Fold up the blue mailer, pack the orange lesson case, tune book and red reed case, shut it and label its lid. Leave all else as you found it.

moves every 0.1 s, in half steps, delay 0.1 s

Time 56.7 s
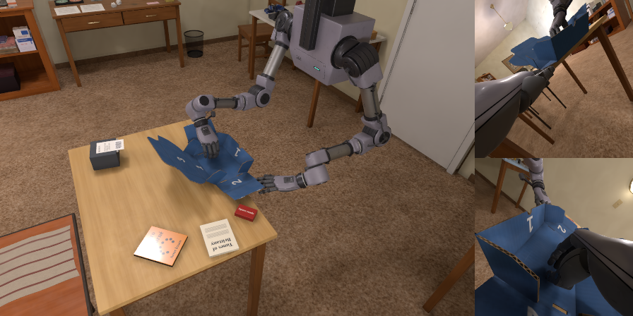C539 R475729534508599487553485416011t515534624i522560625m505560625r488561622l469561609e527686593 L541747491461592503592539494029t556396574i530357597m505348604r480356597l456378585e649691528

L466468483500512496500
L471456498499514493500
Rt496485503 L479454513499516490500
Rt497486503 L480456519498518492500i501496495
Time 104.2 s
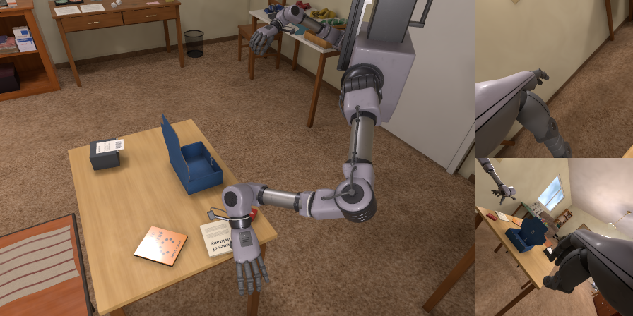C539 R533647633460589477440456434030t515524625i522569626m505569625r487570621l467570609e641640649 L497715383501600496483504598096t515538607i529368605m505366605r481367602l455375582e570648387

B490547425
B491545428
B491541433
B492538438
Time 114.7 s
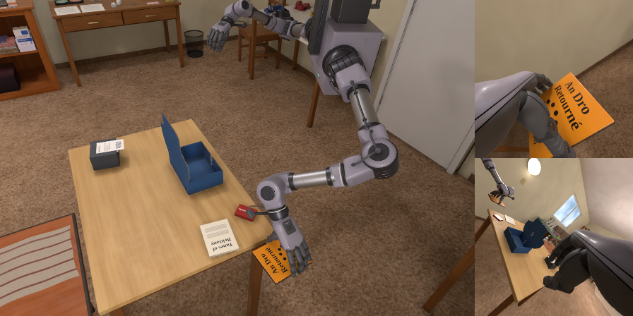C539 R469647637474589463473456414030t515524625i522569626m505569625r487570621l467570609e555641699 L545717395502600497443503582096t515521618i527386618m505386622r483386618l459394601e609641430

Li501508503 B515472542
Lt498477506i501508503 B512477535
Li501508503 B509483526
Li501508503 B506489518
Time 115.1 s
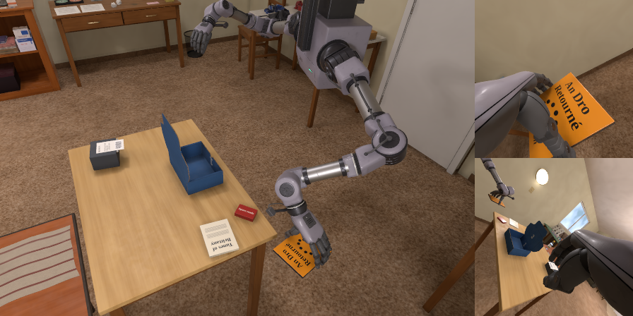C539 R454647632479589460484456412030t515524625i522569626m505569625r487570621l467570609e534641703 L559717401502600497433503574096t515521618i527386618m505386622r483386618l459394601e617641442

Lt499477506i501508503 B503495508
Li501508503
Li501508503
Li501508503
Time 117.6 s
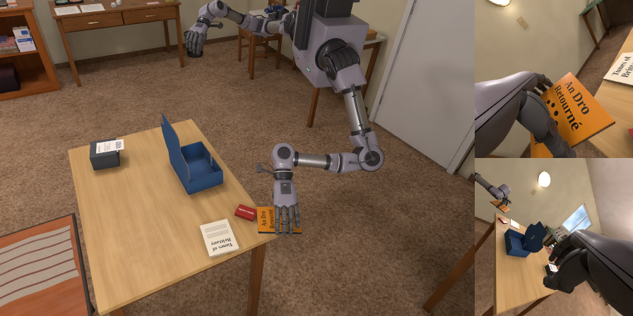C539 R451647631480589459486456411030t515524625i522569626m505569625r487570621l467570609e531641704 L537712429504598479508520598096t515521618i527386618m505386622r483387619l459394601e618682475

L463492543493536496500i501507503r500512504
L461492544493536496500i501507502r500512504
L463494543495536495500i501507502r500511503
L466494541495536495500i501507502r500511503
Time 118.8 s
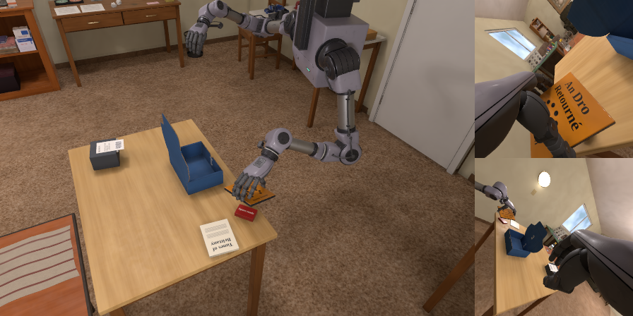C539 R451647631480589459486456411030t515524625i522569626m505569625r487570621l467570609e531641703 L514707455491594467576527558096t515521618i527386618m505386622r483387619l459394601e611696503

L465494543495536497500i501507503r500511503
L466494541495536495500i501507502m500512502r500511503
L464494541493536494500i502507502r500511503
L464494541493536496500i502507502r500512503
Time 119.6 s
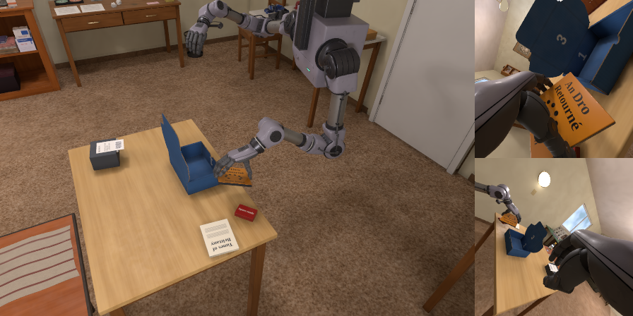C539 R451647631480589459486456411030t515524625i522569626m505569625r487570621l467570609e531641703 L496705475479592466597524503096t515521618i527386618m505386622r483387619l459394601e597699517

L466496541495536497500i502507502r500511503
L464496541495538495500i502507502r500511503
L462496538495536495500i502507503r500511503
L462496540495536497500i502507503r500512503
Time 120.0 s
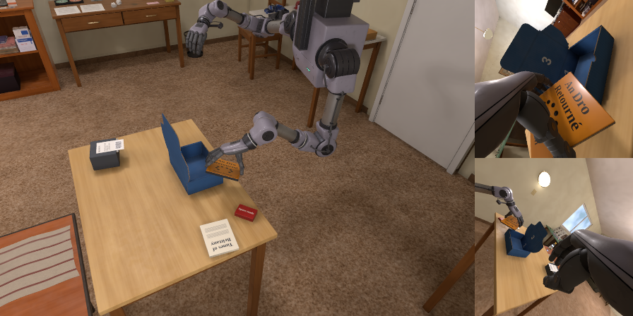C539 R451647631480589459486456411030t515524625i522569626m505569625r487570621l467570609e532641704 L488704484473591469595520475096t515521618i527386618m505386622r483387619l459394601e588699520

L466496541495536497500i502507503r500512504
L466498541495536495500i502507502r500512504
L464498541495536495500i502507502r500512504
L462498540495536497500i502507502r500511503
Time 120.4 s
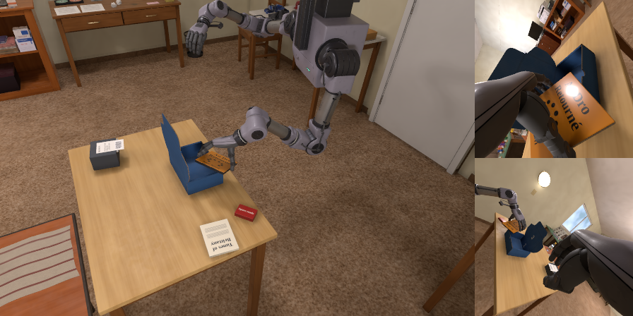C539 R451647631480589459486456411030t515524625i522569626m505569625r487570621l467570609e532641704 L481704492468591472587515452096t515521618i527386618m505386622r483387619l459394601e581699521

L462498540493536496500i502507503r500510503
L464498541493536494500i502507503r500511503
L462498540495536495500i502507503r500511503
L462498540495536495500i502507502r500511503
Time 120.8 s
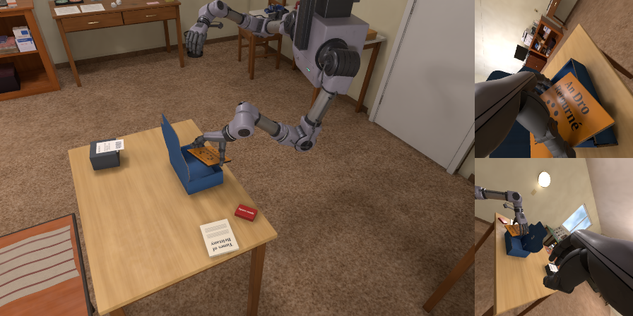C539 R451647631480589459486456411030t515524625i522569626m505569625r487570621l467570609e532641704 L472703502464590477568509427096t515521618i527386618m505386622r483387619l459394601e566695524

L464500539495536495500i502507502r500511503
L464500539495536497500i502507502r500512503
L478498526497524497500i502507503r500512504
L491498510i502507503r500512503
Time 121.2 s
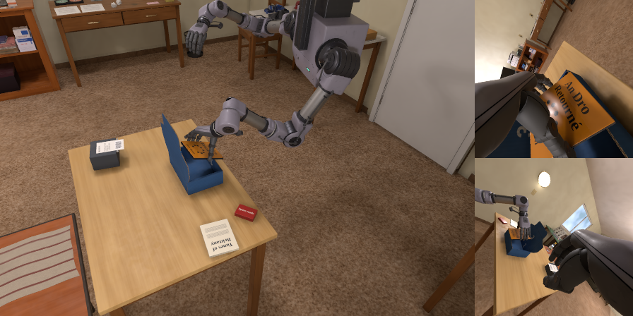C539 R451647631480589459486456411030t515524625i522569626m505569625r487570621l467570609e532641704 L464703511462591483547503412096t515521618i527386618m505386622r483387619l459394601e556691526

Li502507503r500512503
Li502507502r500512504
L499502498i502507502r500511503
L485518492500500502500i502507502r500511503
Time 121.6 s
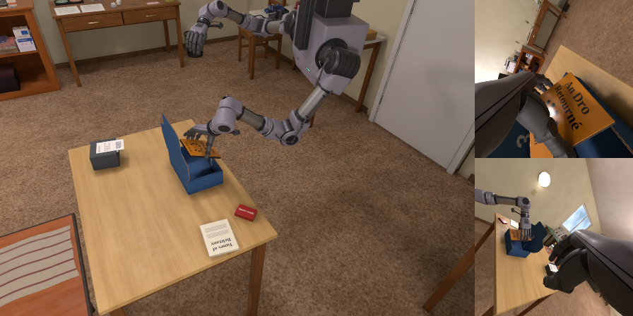C539 R451647631480589459486456411030t515524625i522569626m505569625r487570621l467570609e532641704 L463703511462591484545503411096t515521618i527386618m505386622r483387619l459394601e556691526

L471538485497500503500i502507502r500512503
L469548483500500500500i502507503r500511503
L475552484503500495500i502507503r500511503
L486554491505500489500i502508503m500513502r499504502
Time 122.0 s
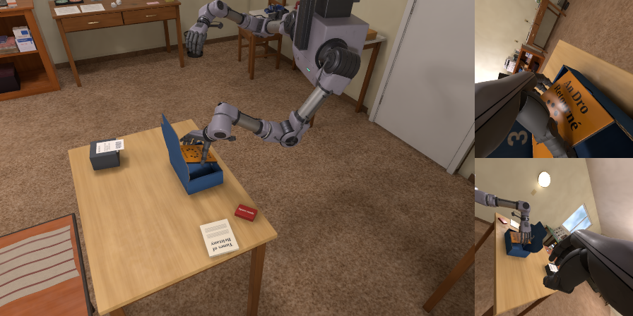C539 R451647631480589459486456411030t515524625i522569626m505569625r487570621l467570609e532641704 L458712509462591484545503411096t514521618i527385618m505386622r484393620l459394601e554691521

L493558496508500483500i502509503m500515502r498497500
L496550499511500478500i502509503r498497500
L495544497515500473500t501479506i502510504r498501500
L491534494517498471500i502510504r498501500
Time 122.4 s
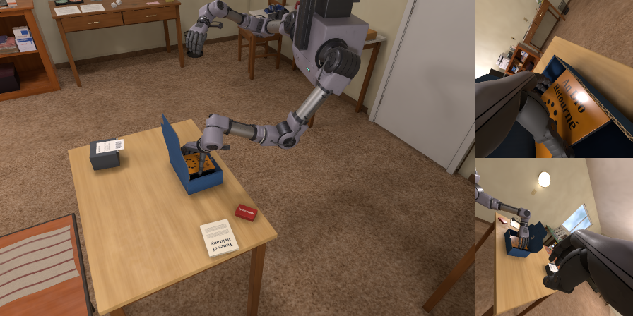C539 R451647631480589459486456411030t515524625i522569626m505569625r487570621l467570609e532641704 L457724508476597490545502411096t514519619i527384617m505385622r484391621l459394601e549688516

L489524493515498473500i502510504r498501500
L491518494511500478500i502510504r498502501
L493516496508500483500t501482505i502508503m500513502r498502501
L496510499504500491500t500493502i501503501m500505501r499501500
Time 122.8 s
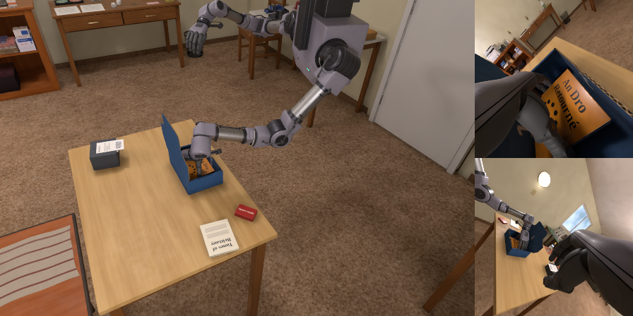C539 R451647631480589459486456411030t515524625i522569626m505569625r487570621l467570609e532640704 L455729507495600501546503411096t514520619i527385618m505385622r484392620l459394601e540681511

L500508500t499500500i500499500m500499500r500501500
Lt499503499i500495498m500499500r500499500l500499499
Li500496498r500499500
Lt500502499i500498498m500500499r500499499l499497498
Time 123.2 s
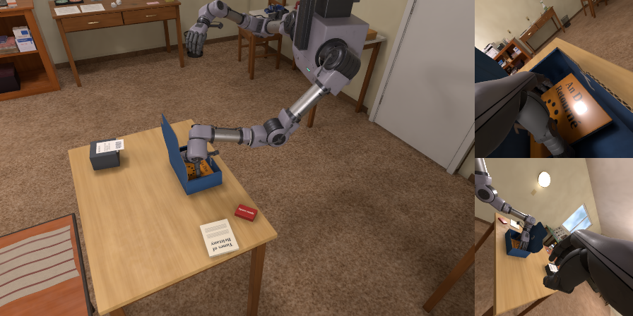C539 R451647631480589459486456411030t515524625i522569626m505569625r487570621l467570609e532641704 L455730507497600502546504412096t514521619i527384618m505383621r484391620l460395601e540681510

L502504500t500503498i500497497m500498498r500497498l499498498
Lt500508497i501493495m500493494r499492495l498492494
Lt501508494i501490493m500490491r499487491l498490491
Lt501506495i501493495m500494494r499487491l498491493
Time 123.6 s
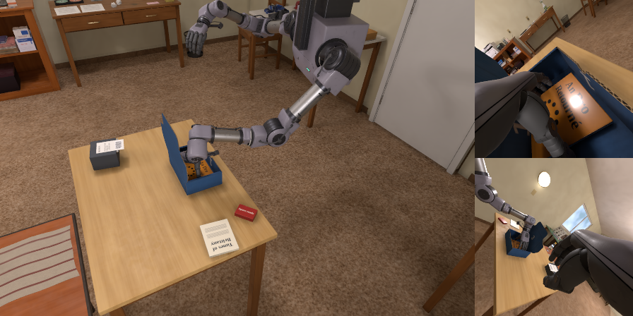C539 R451647631480589459486456411030t515524625i522569626m505569625r487570621l467570609e531641703 L455730507497600502547503412096t514523618i528378613m505379617r483386616l458390598e540681510

Li500497498m500498498r499491494l499494494
Li500501501m500501501r500497498
hold
Li500502502r500501501
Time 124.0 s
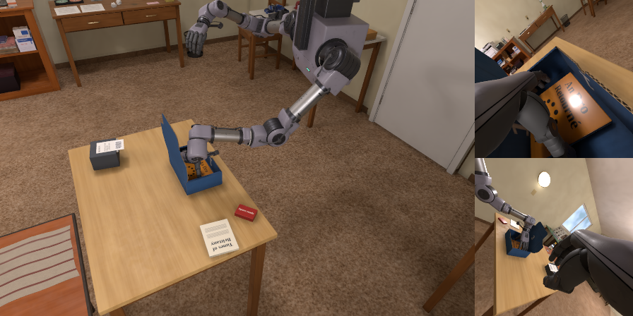C539 R451647631480589459486456411030t515524625i522569626m505569625r487570621l467570609e531641704 L455731507497600502546503411096t515525617i528374610m505375613r482375609l457383591e540681511

Lt500500498i500502502l500500501
Lt500500499
hold
hold
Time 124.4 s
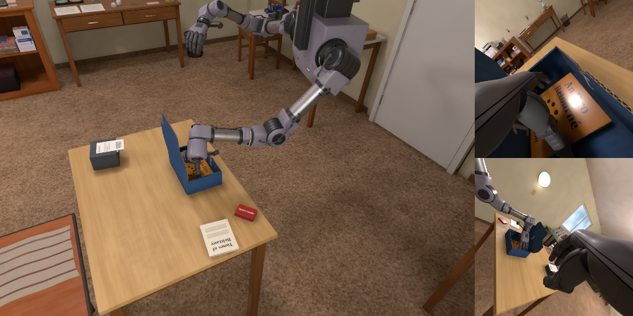C539 R451647631480589459486456411030t515524625i522569626m505569625r487570621l467570609e531641704 L455730507497600502546503411096t515530612i528376612m505375614r482376610l457382591e539681511

L504460501496500507500
L507420504492500515500l500499499
L509404506492500517500
L514412501492498515500t500500502i500503502m500503502r500502501l500502502
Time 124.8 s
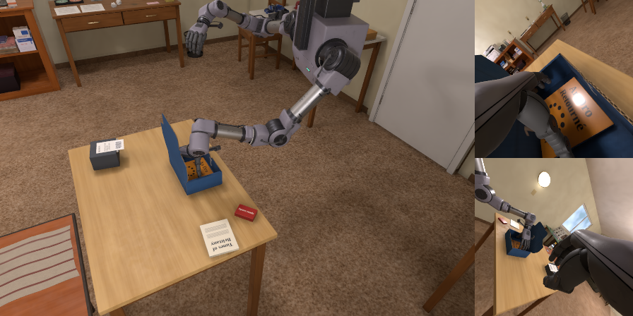C539 R451647631480589459486456411030t515524625i522569626m505569625r487570621l467570609e531641703 L456719507490599498546503411096t515530612i528376613m505375614r482376610l457382590e543684513

L544442477496482507500t500496505i499506504m500506504r501505504l501505504
L575478452502466500500t500496504m500506504l501505505
L589494436505460497500t500496503i499505504m500505504r500504503l501504504
L584494429507458497500m500503502r500503502
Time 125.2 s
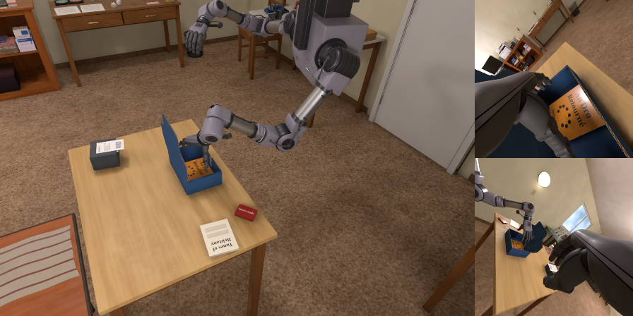C539 R451647631480589459486456411030t515524625i522569626m505569625r487570621l467570609e531641703 L464709502485599494557504418096t515527616i527381616m505380617r482380613l458386594e553689511

L576492421507458497500
L569492413505458497500t500499500
L555492406505458497500t500498500
L542492401505458497500t500501499i500501500m500501500
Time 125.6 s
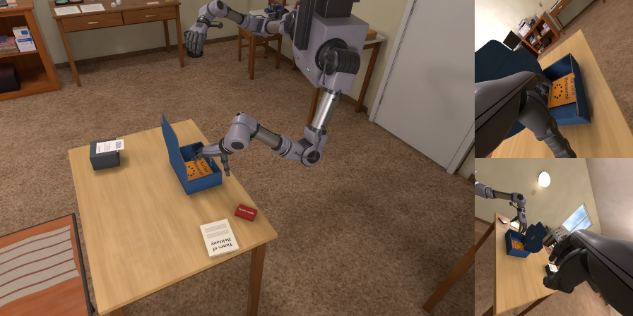C539 R451647631480589459486456411030t515524625i522569626m505569625r487570621l467570609e531641704 L483707483489599494583506444096t515524618i527384619m505383619r483383615l458388596e579692487

L528496396504458499500t500499500i500500499m500499500
L516500395504458499500m500499500
L508504393504458499500t500499500i500499500
L500506393504460499500
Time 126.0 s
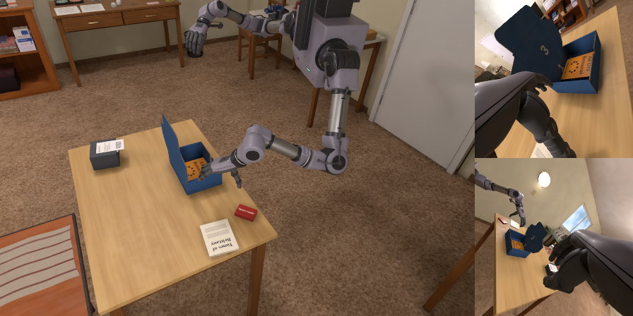C539 R451647631480589459486456411030t515524625i522569626m505569625r487570621l467570609e532641704 L488706463492600495595506469096t515523617i527385618m505383619r483383615l458388596e590684472

L499512391504458499500
L496518392504458499500
L498524393502458499500
L499530399502458499500
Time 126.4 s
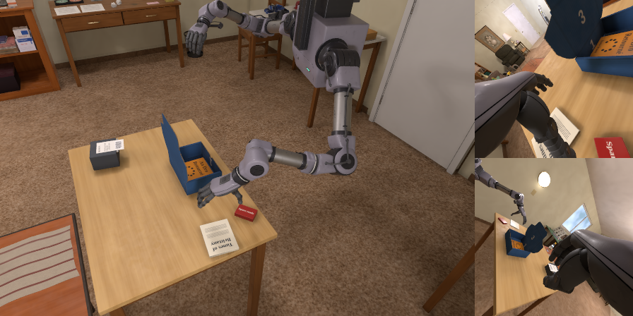C539 R451647631480589459486456411030t515524625i522569626m505569625r487570621l467570609e532641704 L488708439494600497600506501096t515522618i527384618m505383619r483383615l458388596e591677463

L500548420502458499500
L501562441502460499500
L502544474502476499500
L501518496
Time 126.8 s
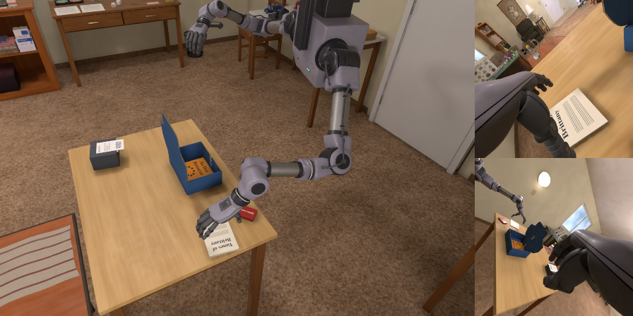C539 R451647631480589459486456411030t515524625i522569626m505569625r487570621l467570609e532641704 L489719420496600499594504534096t515522618i527384618m505383619r483383615l458388596e586678464

hold
L500502502498500500500
hold
hold
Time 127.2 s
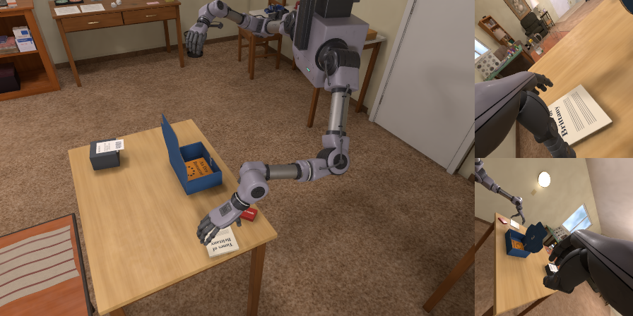C539 R451647631480589459486456411030t515524625i522569626m505569625r487570621l467570609e531641703 L489720420497600499594503535096t515522618i527384618m505383619r483383615l458388596e586678465

L499518504
L500536510
L502542511500498500500
L501538506
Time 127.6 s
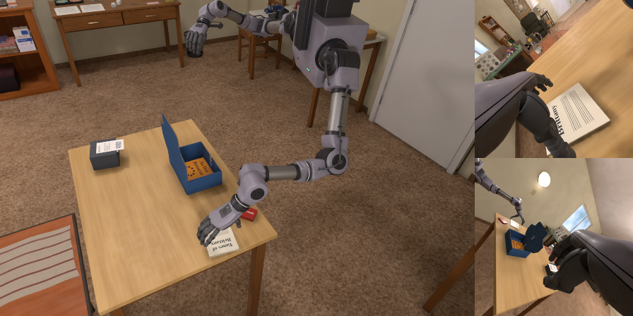C539 R451647630480589459486456411030t515524625i522569626m505569625r487570621l467570609e531641703 L489724421497600499594503535096t515522618i527384618m505383619r483383615l458388596e585680467

L500534502
L500528500
L500518500
hold
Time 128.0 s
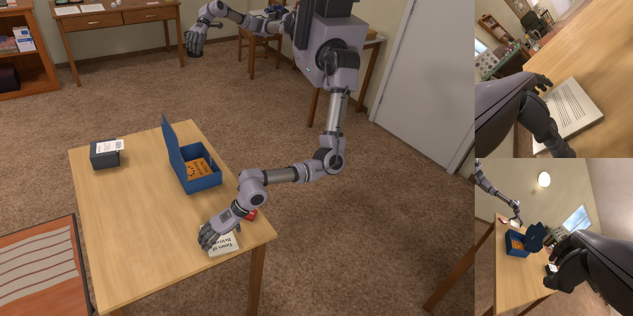C539 R451647631480589459486456411030t515524625i522569626m505569625r487570621l467570609e531641703 L489732422497600499593503536096t515522618i527384618m505383619r483383615l458388596e584683470

hold
Lt500498501i500503501m500502501r500501501l500502501
Lt500495503i499506503m500506503r500504503l501505503
Lr500505503l501505503
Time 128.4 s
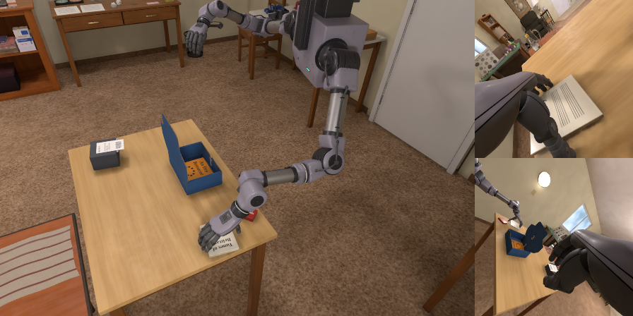C539 R451647631480589459486456411030t515524625i522569626m505569625r487570621l467570609e531641703 L489732422497600499593504536096t515521618i527387620m505385620r483384616l459391598e584683470

Li500503502m500505503r501505503l501504503
Lt500499500i500503502m500504503r501505503l501504503
Lt500500499i500503502m500504502r500504503l501504503
Li500504502m500505502r500505502l501504503
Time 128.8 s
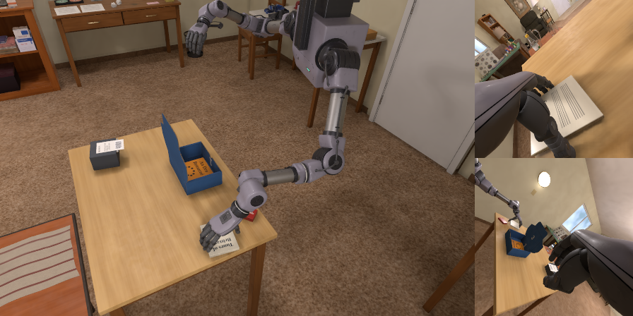C539 R451647631480589459486456411030t515524625i522569626m505569625r487570621l467570609e532641704 L489731422497600499593504536096t515519619i526391622m505390624r484391620l460396602e584682470

Lt500497501i499505502m500506501r501506501
Lt500496502r501506501l501503502
Lm500505501
Lt500497502i500501501m500503501r501505500l501503502
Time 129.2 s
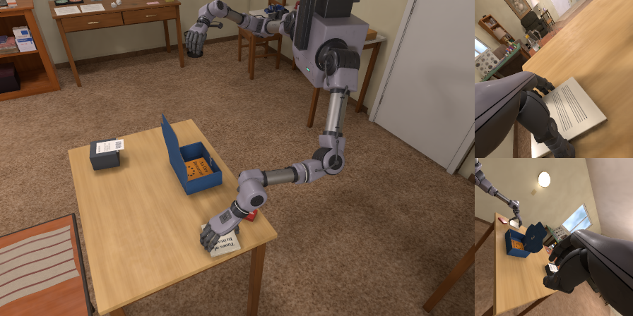C539 R451647631480589459486456411030t515524625i522569626m505569625r487570621l467570609e531641704 L489731422496600498593504536096t516516620i526395624m505394624r484397622l461400604e584682470

Lt499496502i500501501m500503501r500505500l501504502
Lt499497502i500502501r500499500
Lt500500499i500503501m500506501r500499500l501503501
Li500505500l501503501
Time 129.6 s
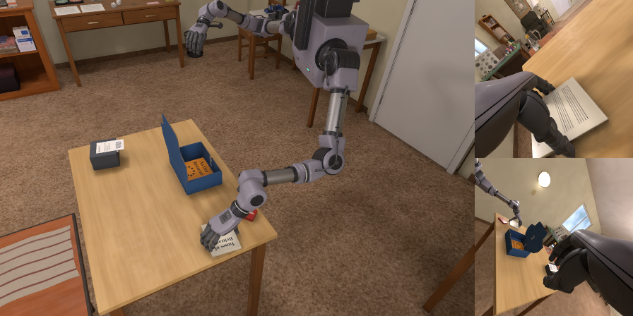C539 R451647630480589459486456411030t515524625i522569626m505569625r487570621l467570609e532641704 L489731422497600498593504536096t515517621i526396625m505395625r484397621l462405607e584682470

Li500499500m500506500
Lt500501500i500498500l501502501
Lt500501500m500506501l501505502
Lm500507501l502508502
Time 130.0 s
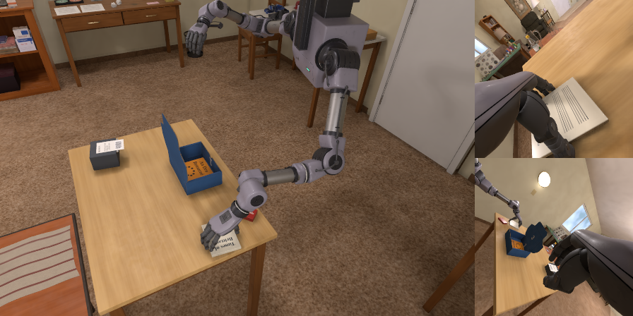C539 R451647630480589459486456411030t515524625i522569626m505569625r487570621l467570609e531641703 L489731422496600498593504536096t515518620i526396625m505398624r484398621l462407608e584683470

Lt500501499l502509501
Ll501507500
Lt500496501i500504501m500501500r500502500l499496500
Lt500487504i499508502m500504500r500503501l498488498
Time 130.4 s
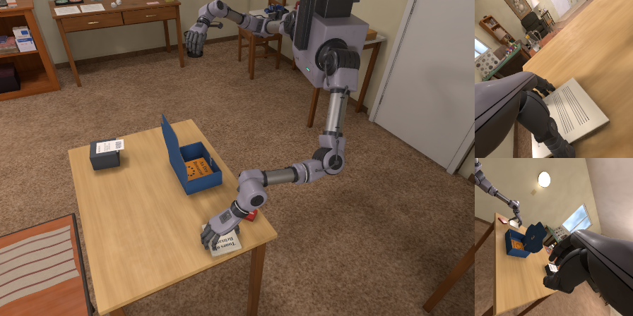C539 R451647630480589459486456411030t515524625i522569626m505569625r487570621l467570609e531641703 L488731422496600498593504536096t515519619i526396625m505400625r484398621l464417609e584682470

Lt500479506i499512503m500507501r500504501
Lt500478505i499513503m500509501r500504501
Lt500478504i499514502m500510500l500499500
Lm500510500l500501500
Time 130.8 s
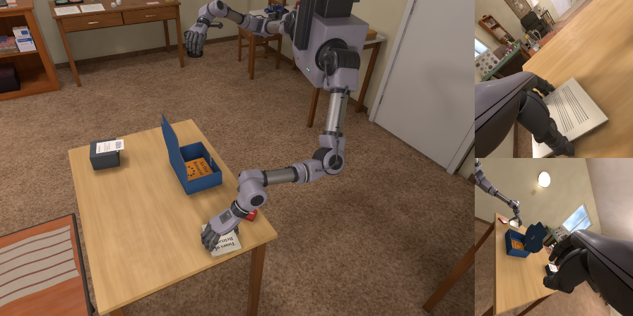C539 R451647630480589459486456411030t515524625i522569626m505569625r487570621l467570609e531641704 L489731422497600498593504536096t515514622i525399626m505399625r484399622l462406607e584682470

hold
Lt500480504m500510501
L501500502
L501490502
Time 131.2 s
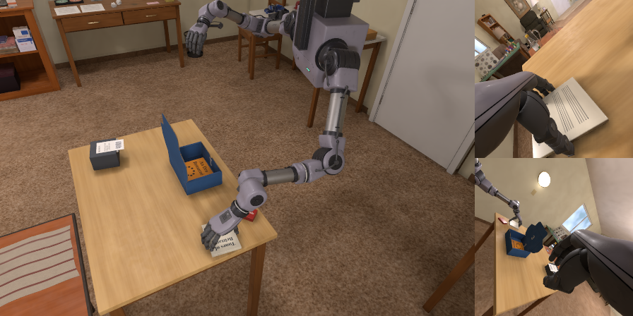C539 R451647630480589459486456411030t515524625i522569626m505569625r487570621l467570609e532641704 L489731422497600499593503536096t515515622i525399625m505399625r484399622l462407607e584682470

L500474500
L498456500
L499436498
L500428500
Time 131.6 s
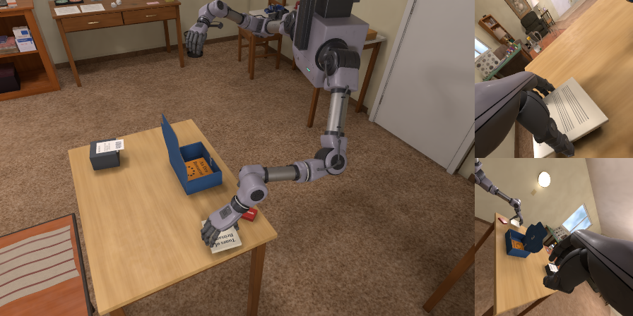C539 R451647631480589459486456411030t515524625i522569626m505569625r487570621l467570609e531641704 L489722422497600498593504536096t515515622i525399625m505400625r484399622l462407607e586680467

L500450500
L500484500
hold
Lt500481503
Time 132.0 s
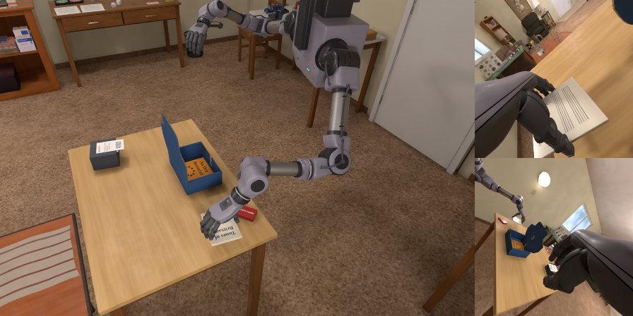C539 R451647631480589459486456411030t515524625i522569626m505569625r487570621l467570609e531641704 L489716422497600499593504536096t515515622i525399625m505400625r484399622l462407607e587678464

L501498504500502500500
L501488531498514501500
L502480562493528503500
L505478577491534504500i499515503m500511500
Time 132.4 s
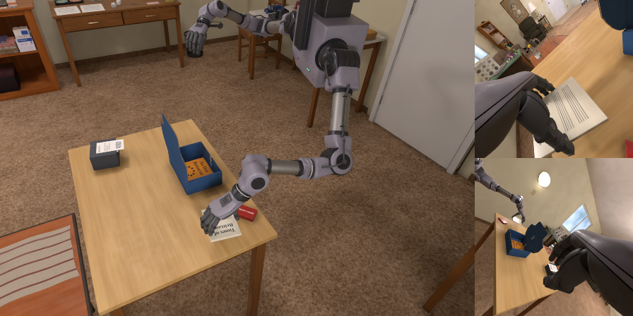C539 R451647630480589459486456411030t515524625i522569626m505569625r487570621l467570609e531641703 L489713429495600496597505525096t516514622i526399625m505399625r484399622l462407607e590678465

L502480579491534504500
L500480580491536504500
L498482580493534503500t499483503i499516503r500505501
L496482579493534503500
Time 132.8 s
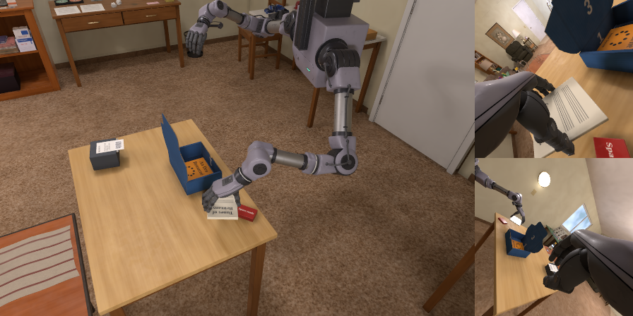C539 R451647631480589459486456411030t515524625i522569626m505569625r487570621l467570609e531641703 L489709446491599491600509499096t516514622i526398625m505399625r484399622l462407607e594681468

L492484578493534504500
L488486577493534504500
L486488579491534502500t498483503i499516503m500511501
L482490578491534502500
